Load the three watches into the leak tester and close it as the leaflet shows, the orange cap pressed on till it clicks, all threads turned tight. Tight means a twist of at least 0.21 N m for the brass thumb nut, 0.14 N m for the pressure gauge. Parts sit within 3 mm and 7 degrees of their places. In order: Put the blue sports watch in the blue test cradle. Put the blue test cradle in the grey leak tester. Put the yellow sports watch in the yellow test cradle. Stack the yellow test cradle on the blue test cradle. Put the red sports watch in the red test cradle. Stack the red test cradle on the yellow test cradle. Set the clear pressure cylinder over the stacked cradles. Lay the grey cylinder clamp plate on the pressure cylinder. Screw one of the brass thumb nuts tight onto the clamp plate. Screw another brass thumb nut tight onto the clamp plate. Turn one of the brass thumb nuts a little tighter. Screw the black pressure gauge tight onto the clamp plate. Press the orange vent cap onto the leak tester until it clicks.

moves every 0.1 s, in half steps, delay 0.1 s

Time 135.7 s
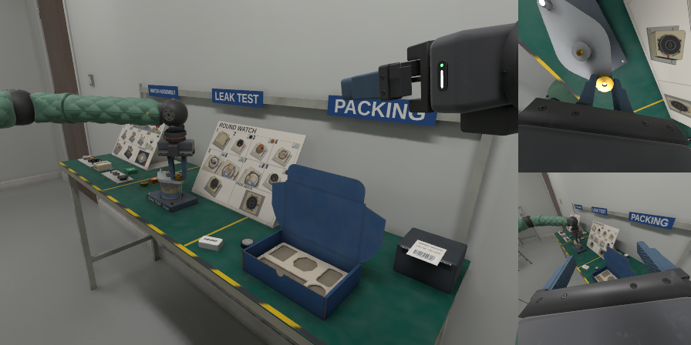C518 R541499334480511597597485521110e517612260 L436582490500600501600500490028e310524490

L500498500500616498500
L498498500500614498500e506502501
L498498500500618498500
L498498500500618498500
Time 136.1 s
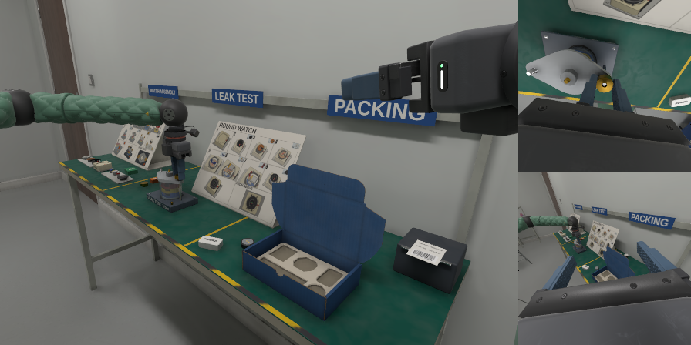C518 R541499334480511597597485521110e516612260 L436582490501600500560500420027e309523490

L498498500500616498500
L498498500500614498500e512500502
L498498500500614500500
L498498500500616500500
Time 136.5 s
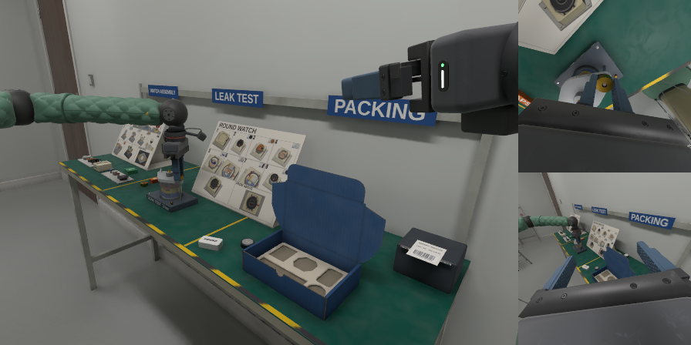C518 R541499334480511597597485521110e517612260 L436582490501600500482500402027e309523490

L498498500500618500500
L498498500500616500500e514500502
L498498500498614500500
L498498500498618500500
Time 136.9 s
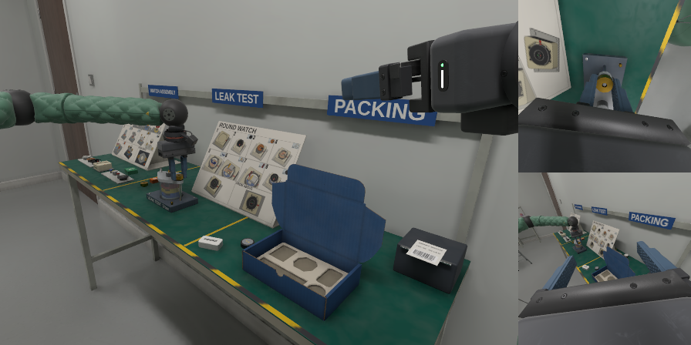C518 R541499334480511597597485521110e517612260 L436582490500600499416500446027e309523490

L498498500500616500500e514502502
L500498500500618500500
L500498500500616500500
L500498500500616500500
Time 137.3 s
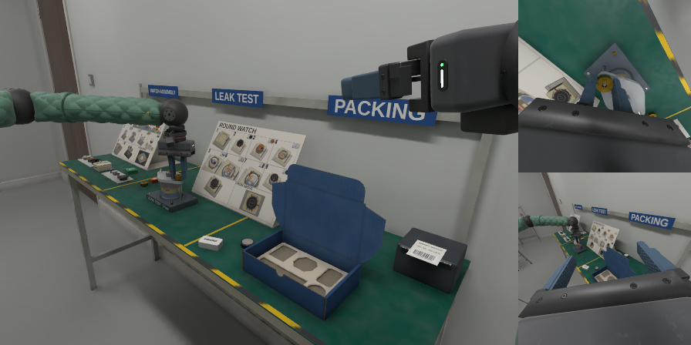C518 R541499334480511597597485521110e517612260 L436582490500600499403500526027e310523490

L500498500500616500500e512500502
L500498500500616500500
L500498500500616500500
L500498500500584500500
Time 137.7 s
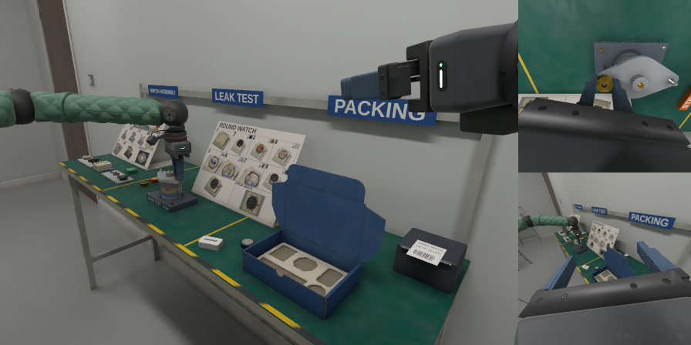C518 R541499334480511597597485521110e517612260 L436582490499600499453500588027e310523490

L500498500500540500500
hold
hold
L500498500500500500517
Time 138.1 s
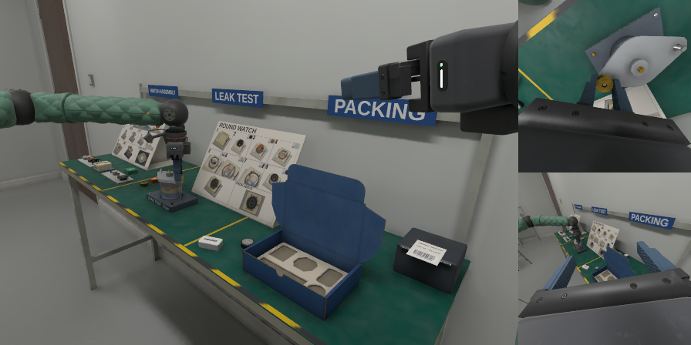C518 R541499334480511597597485521110e517612260 L436582490499600500489500599027e310523490

hold
hold
hold
L498496498
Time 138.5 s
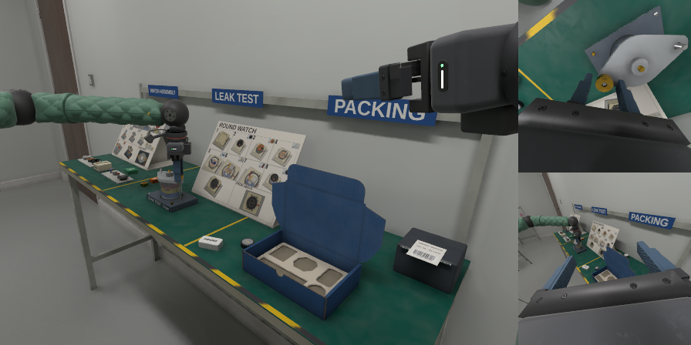C518 R541499334480511597597485521110e517612260 L436583490499600500489500599044e310523490

L498484498
Re499502504 L496470501500498500500e510486500
L487456508500474500500
L475452520500440500500
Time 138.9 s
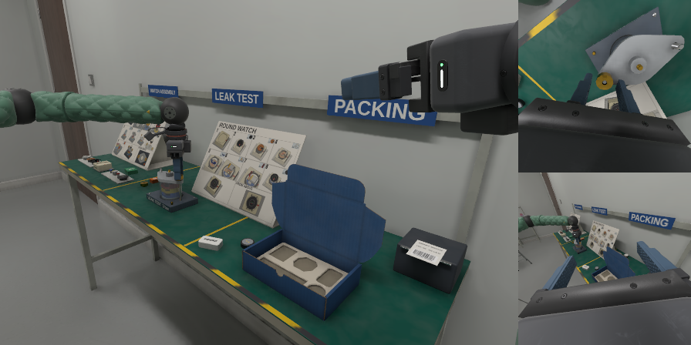C518 R541499334480511597597485521110e517612260 L436580490499600500489500599044e310522490

L461456533500412500500
L450462544500396500500e469490495
Re498502502 L443470550500390500500e462490492
L443476550500390500500e462490492
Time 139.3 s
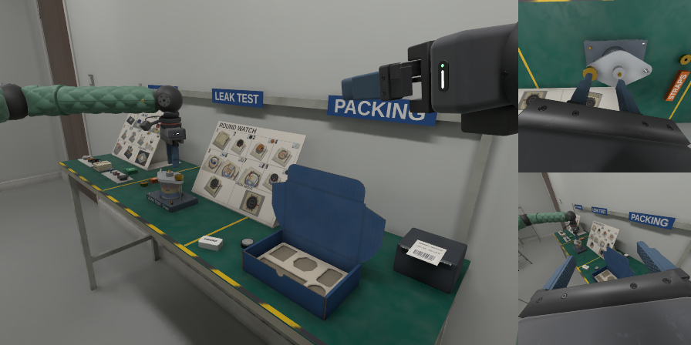C518 R541499334480511597597485521110e517612260 L429571496499600499438500578044e303519489

L440486552500388500500
L442488554502388500500
L440502552502388500500
L443512550500390500500
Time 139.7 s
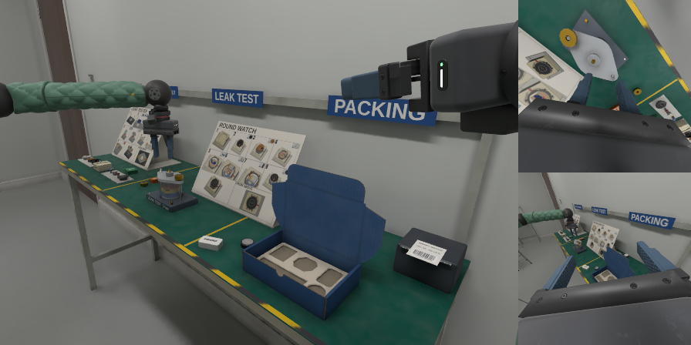C518 R541499334480511597597485521110e517612260 L418568507500600499401500511044e293518487

L443522552500386500500e468510491
L447530549500388500500e474508492
L448538545500388502500e474510492
L452544542500388500500e481514493
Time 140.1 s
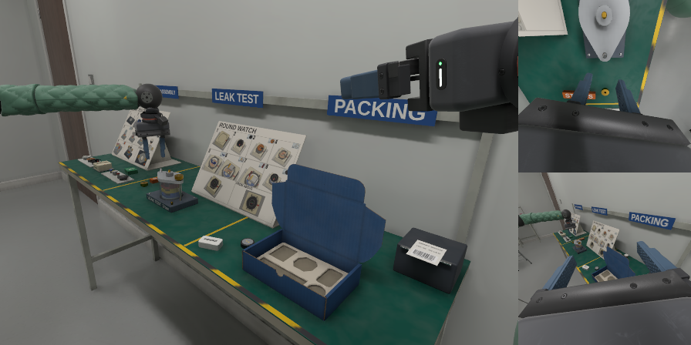C518 R541499334480511597597485521110e517612260 L407573518501600499422500438044e284519484

L454546540502388500500e483516495
L454550540502388502500e487518494
L457548537500390502500e493518497
L457550537500388500500e489516496
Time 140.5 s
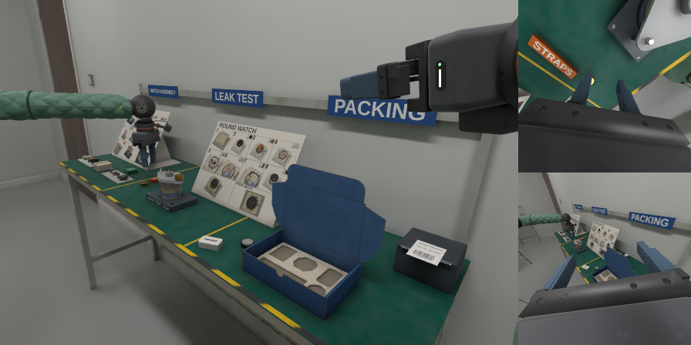C518 R540499334480511597597485521110e517612260 L397583527500600500489500401044e278522482

L461546535502396500500e493514497
L462542530502406500500e493514497
L470534525500430500500e500510500
L479522518500460500500e504510501
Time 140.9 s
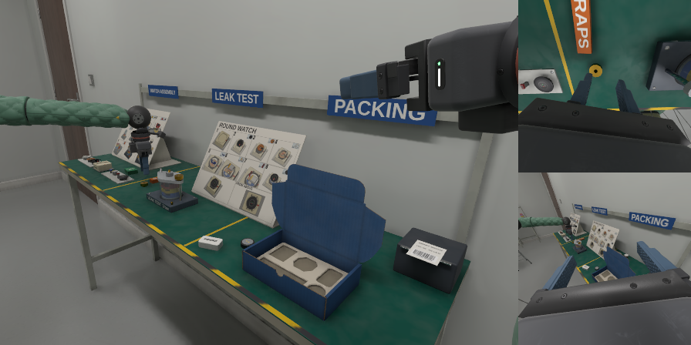C518 R540499334480511597597485521110e517612260 L389593534500600500559500419044e274525481

L491508508500484500500
L496502501
hold
L500496498
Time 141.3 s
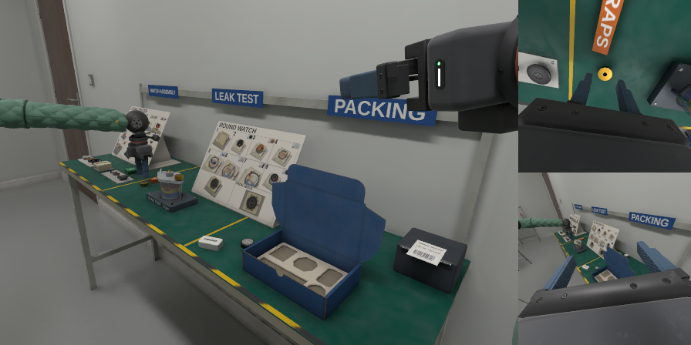C518 R540499334480511597597485521110e517612260 L386597537500600500573499432044e273526480

hold
hold
hold
L501494496
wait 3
